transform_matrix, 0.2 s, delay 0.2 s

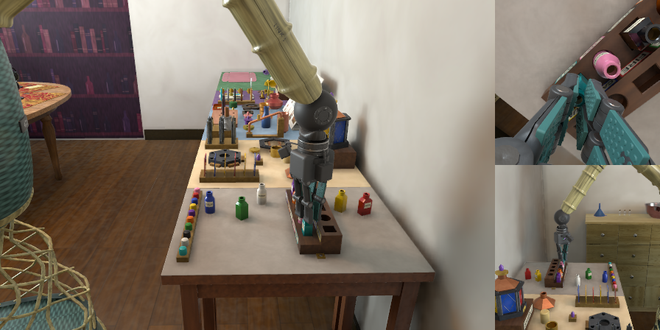R 785 -284 81, 0 -1 -100, 98 21 0, 10. Camera 431 -911 494, 29 87 -39, 95 -32 0
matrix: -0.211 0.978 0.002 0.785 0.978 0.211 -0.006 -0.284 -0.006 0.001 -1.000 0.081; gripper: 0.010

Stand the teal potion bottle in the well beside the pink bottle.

matrix: -0.211 0.978 0.002 0.785 0.978 0.211 -0.007 -0.284 -0.007 0.001 -1.000 0.081; gripper: 0.029
